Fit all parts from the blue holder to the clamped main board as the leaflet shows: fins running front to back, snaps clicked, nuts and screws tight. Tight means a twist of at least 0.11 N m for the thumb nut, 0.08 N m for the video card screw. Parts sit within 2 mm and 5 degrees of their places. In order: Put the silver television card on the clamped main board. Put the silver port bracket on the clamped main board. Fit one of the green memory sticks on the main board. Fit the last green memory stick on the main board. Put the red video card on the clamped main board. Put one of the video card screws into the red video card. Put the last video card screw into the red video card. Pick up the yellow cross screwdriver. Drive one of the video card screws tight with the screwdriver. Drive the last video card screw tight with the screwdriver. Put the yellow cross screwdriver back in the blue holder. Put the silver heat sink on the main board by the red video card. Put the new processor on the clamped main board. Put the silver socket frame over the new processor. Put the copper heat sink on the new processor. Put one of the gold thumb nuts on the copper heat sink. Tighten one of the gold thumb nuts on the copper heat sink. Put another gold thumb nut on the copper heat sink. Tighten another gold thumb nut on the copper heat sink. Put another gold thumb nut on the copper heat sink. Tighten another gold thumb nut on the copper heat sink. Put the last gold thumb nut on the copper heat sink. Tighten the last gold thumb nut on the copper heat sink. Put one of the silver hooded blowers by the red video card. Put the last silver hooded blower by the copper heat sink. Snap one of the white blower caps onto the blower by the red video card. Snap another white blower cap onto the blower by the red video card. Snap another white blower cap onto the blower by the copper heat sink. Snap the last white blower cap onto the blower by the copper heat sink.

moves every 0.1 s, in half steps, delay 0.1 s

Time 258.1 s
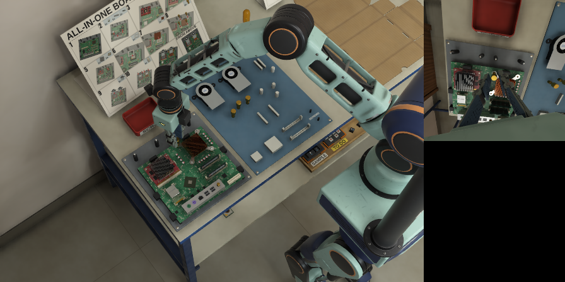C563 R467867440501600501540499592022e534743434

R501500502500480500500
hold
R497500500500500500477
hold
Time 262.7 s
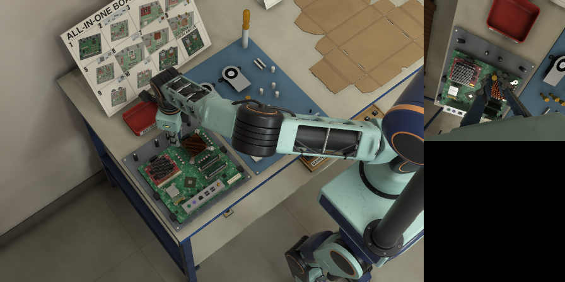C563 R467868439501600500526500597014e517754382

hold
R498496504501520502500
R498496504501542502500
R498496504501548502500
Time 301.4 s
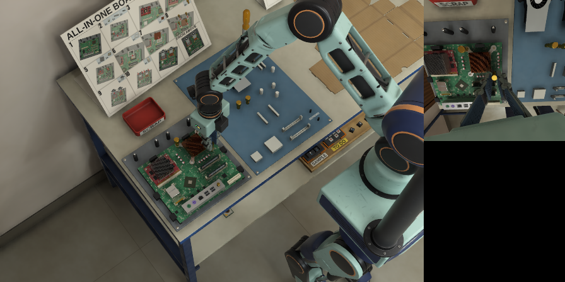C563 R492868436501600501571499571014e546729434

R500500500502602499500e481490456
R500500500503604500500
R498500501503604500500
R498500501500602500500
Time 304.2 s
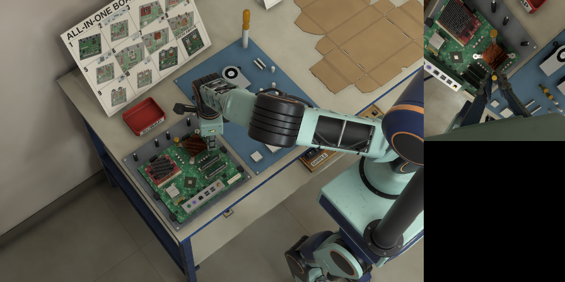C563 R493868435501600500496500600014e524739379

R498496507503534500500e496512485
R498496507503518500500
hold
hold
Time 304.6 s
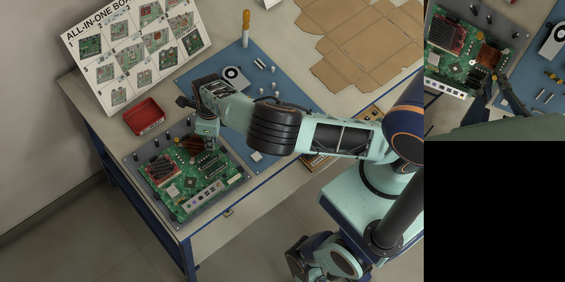C563 R493868435502600500518500598014e523742376

R498496507502520503500
R498496507502542503500
R498496507503550500500
R498496507503546500500
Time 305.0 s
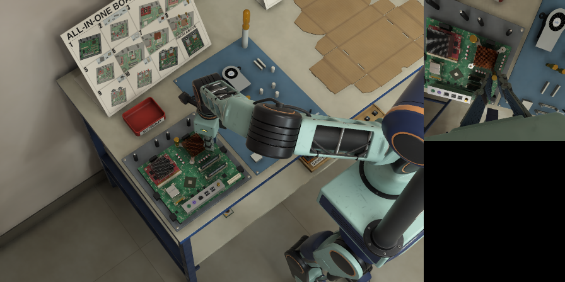C563 R493868435501600500538500593014e523742375

R498496507501528502500e496510488
hold
hold
R498496507503500500500
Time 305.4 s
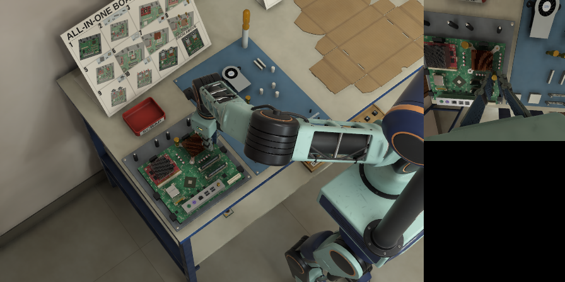C563 R493868435501600500554500584014e522745373

hold
hold
R498496507503520500500
R498496507501540502500
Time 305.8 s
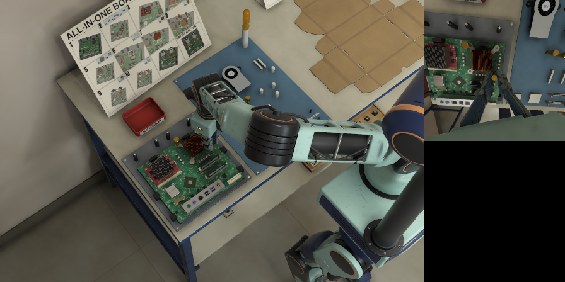C563 R493868435501600500556499583014e522745373

R498496507502548503500
R498496507504546502500
R498496507503530500500
hold
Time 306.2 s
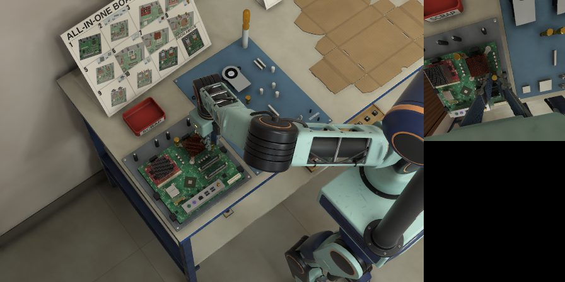C563 R493868435501600500580499560014e522747371

hold
R498496507501504502500
R498496507501508502500
hold
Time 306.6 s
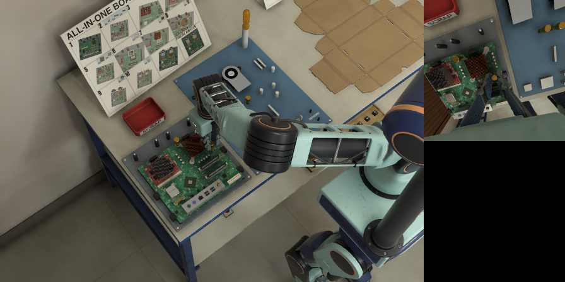C563 R493868435501600500583499556014e522747371

R498496507503494500510
R498496507503454500508
R500498503500412497500e507478520
R504502499500394497500
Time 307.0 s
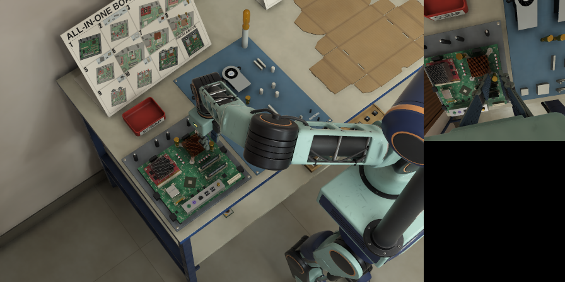C563 R492867436501600501568499573023e522746371

R503502500499390498500e508476527
R503500500499390498500
R500500500500392497500
R501500502500392497500
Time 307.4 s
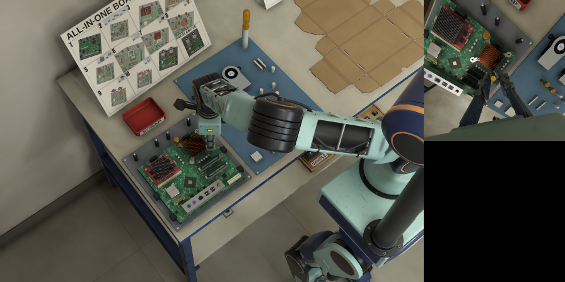C563 R492868436501600501491499600023e524741377

R501500502499394498500
R501500502499390498500
R501500502499390498500e511480534
R500500500499390498500
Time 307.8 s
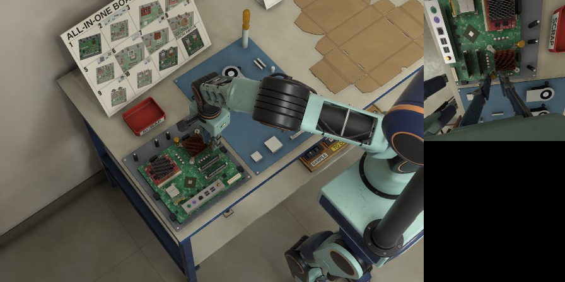C563 R492868436501600501421500561023e526735385

R500500500499392498500
R500500500499394498500
R500498500499390498500
R500500500499390498500
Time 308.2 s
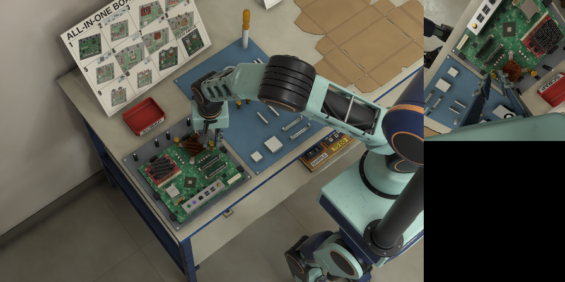C563 R492868436501600501402501482023e529731394

R502500499499394498500
R499500498500394497500
R499500498500392497500
R499500498499390498500e514492535
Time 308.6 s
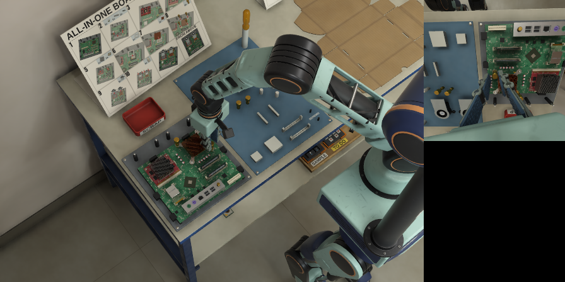C563 R492868436501600501446502416023e533728402

R502500499499390498500
R502500499499392498500
R500500500499392498500
R500500500499394498500
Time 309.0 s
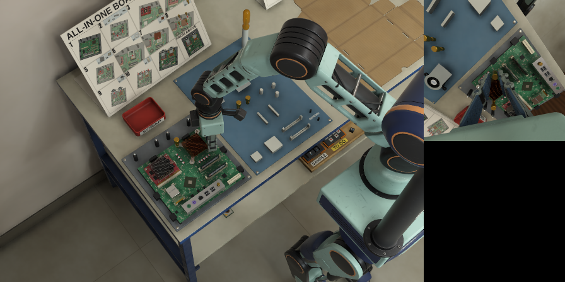C563 R492868436501600501526501403023e536727410

R500500500499390498500
R500500500497392500500e514500535
R500500500497392500500
R500500497500392500500
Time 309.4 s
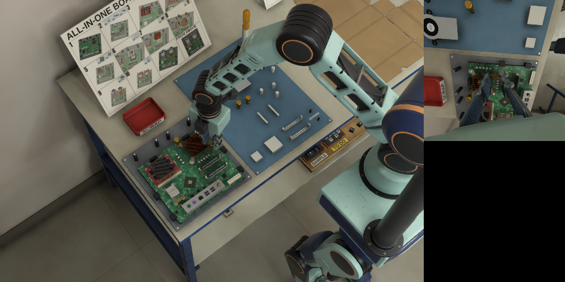C563 R492868436501600501589499454023e539726419

R502500499500392500500
R502500499499392498500
R500500500499392498500
R499502498498392501500
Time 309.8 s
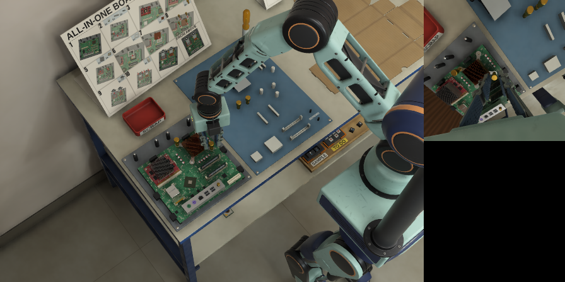C563 R492868436501600501593498536023e543727427

R502502499498400501500
R502500499500436500500
hold
hold
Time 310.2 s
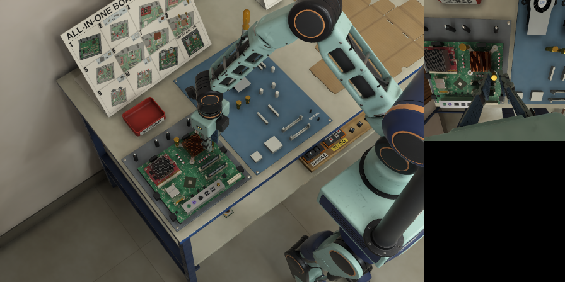C563 R492868436501600501558499582023e546729434

R500500500500500500477
hold
R500500500
hold
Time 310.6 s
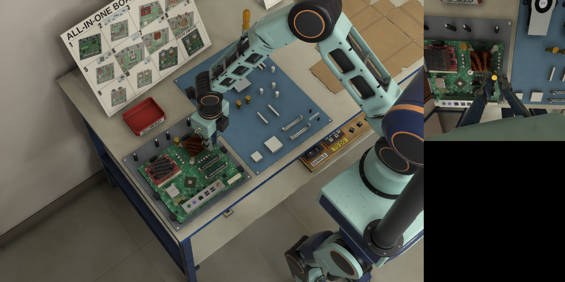C563 R492868436501600501558498582015e546729434

hold
hold
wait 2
R500500500500524500500
R500500500500548500500
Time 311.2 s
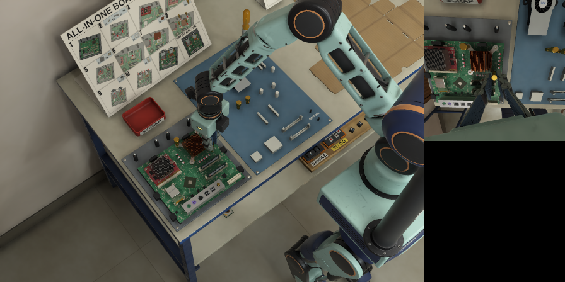C563 R492868436501600501558498582014e546729434

R500500500500556500500e490494477
R498500501500552500500
R500500500500486500500
hold
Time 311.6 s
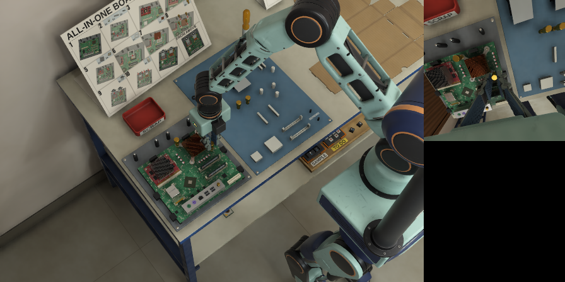C563 R492868436501600501584498555014e544728430

hold
hold
hold
R500500500500520500500
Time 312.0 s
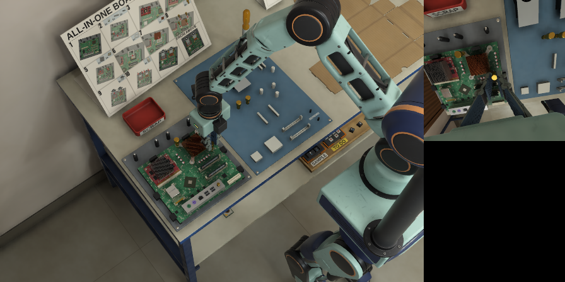C563 R492868436501600501574498567014e545728432

R500500500500542500500
R500500500500550500500
R500500500500548500500
R500500500501530502500
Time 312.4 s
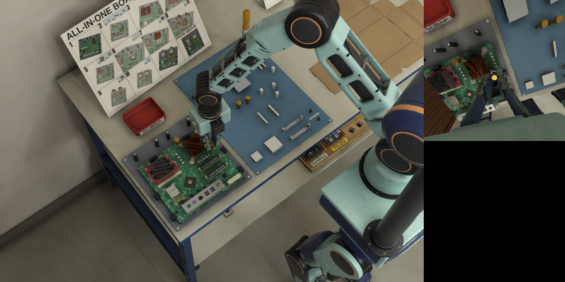C563 R492868436501600501588498547014e544728430

R500500500501510502500
hold
hold
R500500500499502498510
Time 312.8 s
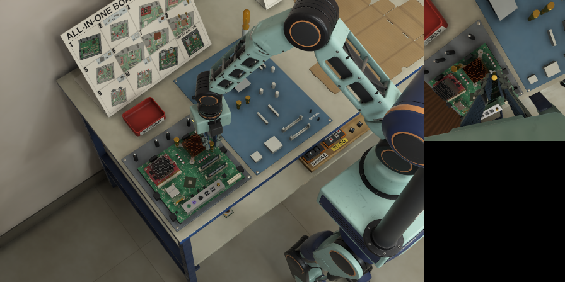C563 R493868436501600501594499535014e543727428

R500500500499502498508
R500500500500500500500
hold
R500490500
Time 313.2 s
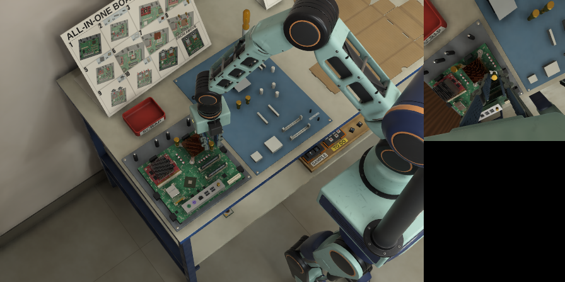C563 R493868436501600501594499534023e543728429

R500476500
R503468508500512500500
R510468520500530500500
R518478534500550500505
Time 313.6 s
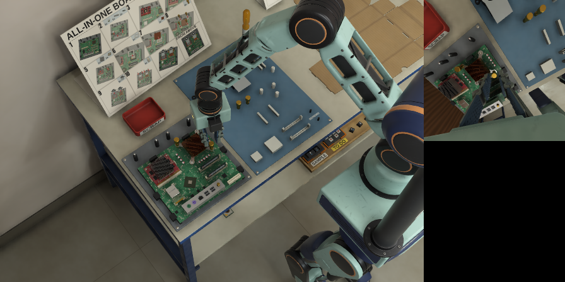C563 R493863437501600501596499528023e546725428

R525490546499570498500
R529500554499580498500
R528502556500582500500
R529500554500584500500
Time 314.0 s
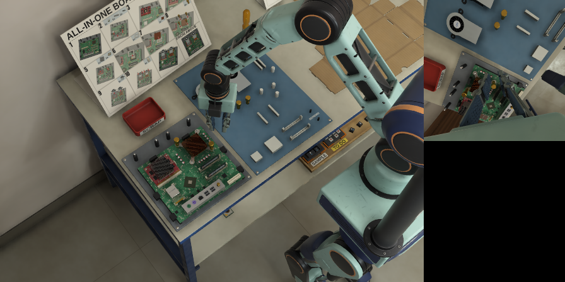C563 R499861447502600500597499475023e549723428

R529498554500584500500
R530500555500582500500
R530500555500584500500
R530500555500584500500
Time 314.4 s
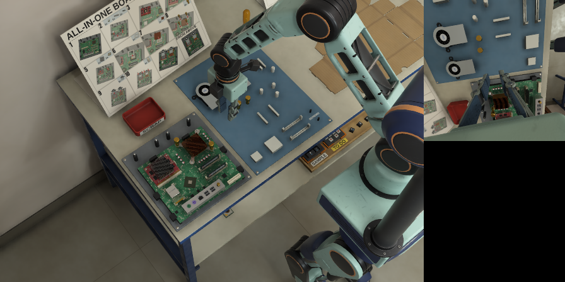C563 R505861459501600499562499422028e550722429

R529500554500582500500e493506500
R526504550500578500500e490508503
R523512543500566500500
R518522534502550499500
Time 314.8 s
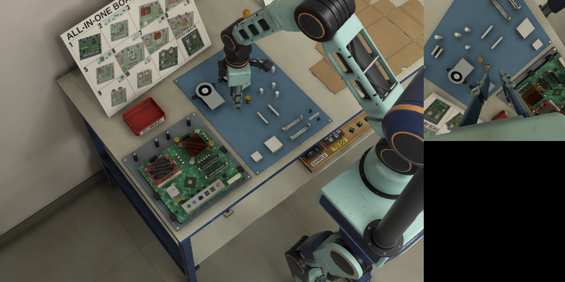C563 R511861470500600498507498400028e549723431

R511532521502530499500
R505532506500512500500
R502524503500506500500
R501512502
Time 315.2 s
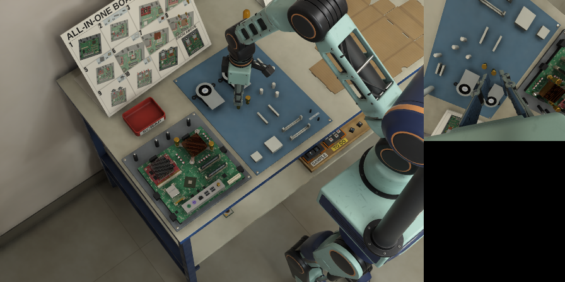C563 R513868474500600498486498401028e547728434

R500506500
hold
hold
hold
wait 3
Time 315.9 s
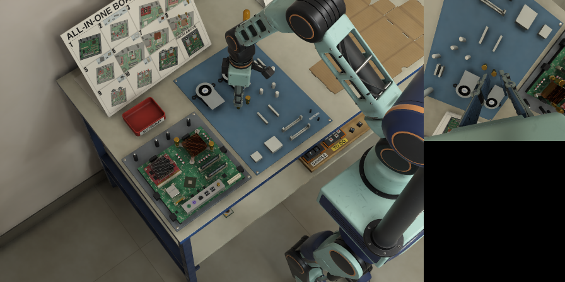C563 R513869474500600499486499401028e546729434

R500516500500498500500
R500532500502498499500
R500532500
R500522500
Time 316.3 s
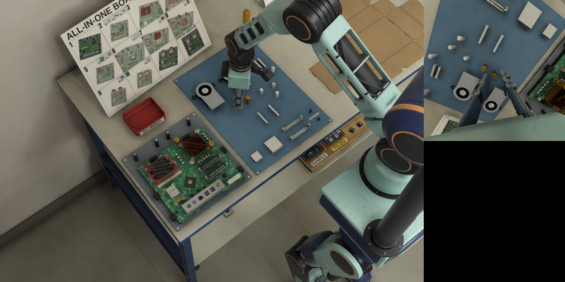C563 R513873474501600499487499401028e545731435

R500510500501498502500
hold
R500500500500500500500
R500500500500500500472
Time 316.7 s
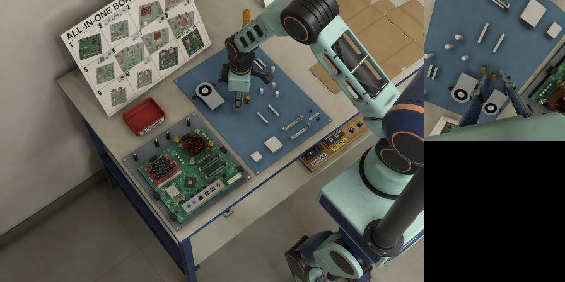C563 R513875474500600500488500401028e544733436

hold
hold
hold
hold
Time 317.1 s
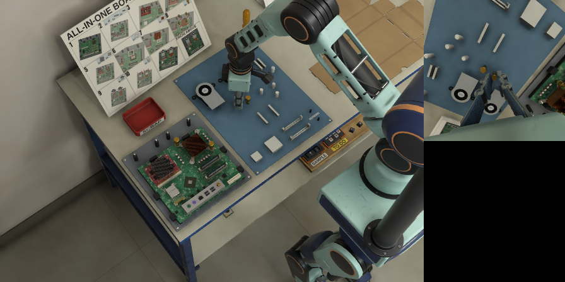C563 R513875474500600500488500401015e544733436

hold
hold
hold
R500482500
R500460500
